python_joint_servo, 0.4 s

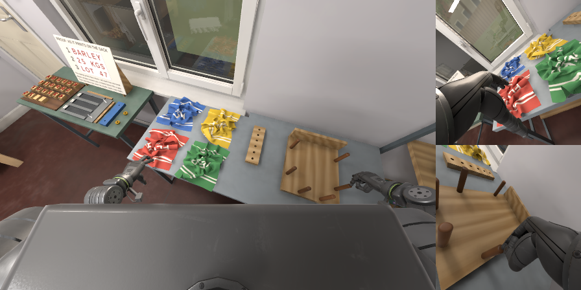R joints -36 42 39 80 87 -55 -61, 262 -585 124, -1 -1 -100, 98 18 -1, 0, tips 18 37 67, 15 38 103, 5 36 63, -8 33 55, -19 32 50. L joints -44 17 18 132 35 -42 -14, 306 298 167, 21 -3 -98, -97 13 -21, 81, tips 13 11 103, 20 -89 104, 5 -90 105, -8 -33 56, -18 -33 50. Torso joints 851. Base. Head 0 62. Camera 114 2 762, 47 0 -88, 0 -100 0
right.servo_j([-0.634, 0.733, 0.681, 1.388, 1.513, -0.953, -1.066])
right.gripper.move(0.000)
right.move_thumb(0.018, 0.037, 0.067)
right.move_index(0.015, 0.038, 0.103)
right.move_middle(0.005, 0.036, 0.063)
right.move_ring(-0.008, 0.033, 0.055)
right.move_little(-0.019, 0.032, 0.050)
left.servo_j([-0.771, 0.291, 0.316, 2.300, 0.613, -0.742, -0.251])
left.gripper.move(0.081)
left.move_thumb(0.013, 0.011, 0.103)
left.move_index(0.020, -0.089, 0.104)
left.move_middle(0.005, -0.090, 0.105)
left.move_ring(-0.008, -0.033, 0.056)
left.move_little(-0.018, -0.033, 0.050)
torso.move(0.851)
base.move(0.000, 0.000, 0.000)
head.move(0.001, 1.081)

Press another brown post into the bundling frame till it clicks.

right.servo_j([-0.481, 0.853, 0.587, 1.289, 1.503, -0.982, -0.991])
right.move_thumb(0.017, 0.037, 0.067)
right.move_index(0.014, 0.042, 0.105)
right.move_ring(-0.008, 0.033, 0.056)
left.servo_j([-0.770, 0.291, 0.316, 2.301, 0.612, -0.744, -0.249])
left.move_thumb(0.013, 0.010, 0.103)
left.move_index(0.019, -0.089, 0.104)
left.move_middle(0.006, -0.090, 0.105)
